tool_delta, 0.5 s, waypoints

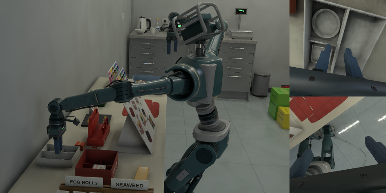R 187 380 2143, 0 100 0, 41 0 91, 110. L -367 721 1414, 1 100 0, -8 0 -100, 29. Base. Camera 774, 1 31 95, 100 -4 0

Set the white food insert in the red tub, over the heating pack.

R500500500 L500500518500500500489 B500500500
